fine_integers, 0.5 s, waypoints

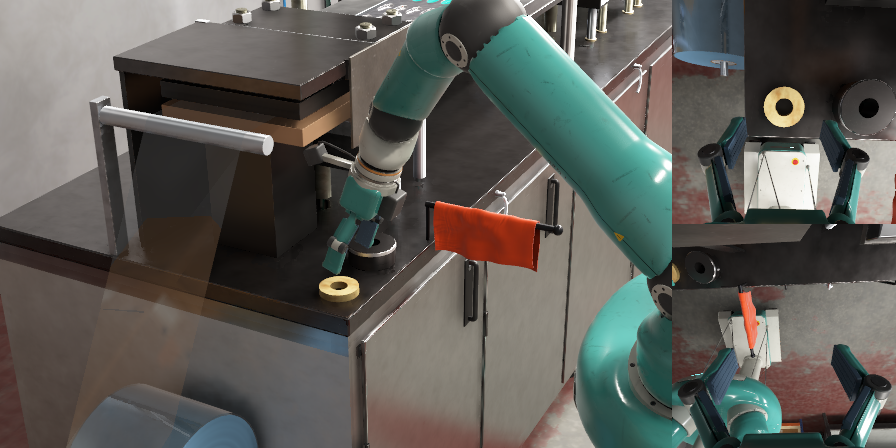R 523 -308 300, 0 0 -100, 0 -100 0, 96. L 582 10 69, 34 0 -94, 0 -100 0, 78. Camera -138 1223 783, 47 -77 -43, -86 -51 -4
52346,-30754,30011,-31412,5,24,9598,58179,1044,6864,30938,-51,5403,7801

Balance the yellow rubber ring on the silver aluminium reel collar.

52341,-30745,30058,-31412,4,12,9600,60078,1047,1731,30940,68,5495,7799
